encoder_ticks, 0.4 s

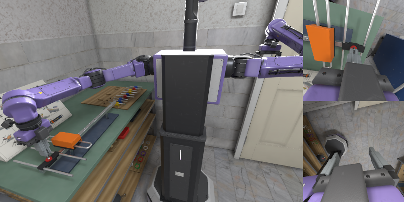R joints 80 104 127 122 -15 -145 80, 322 -442 1066, 0 0 -100, 0 -100 0, 94. L joints 100 128 -109 52 141 -117 132, -464 489 911, 0 0 -100, -100 -2 0, 3. Torso joints 704. Base. Camera -732 -41 1315, 85 28 -45, 28 -96 -5
2961,3234,3490,3442,1877,401,2956,94,3182,3509,806,2642,3650,716,3545,3,704,0,0,2048

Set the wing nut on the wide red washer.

2961,3234,3490,3441,1877,401,2956,94,3199,3511,804,2640,3639,739,3535,0,704,0,0,2048
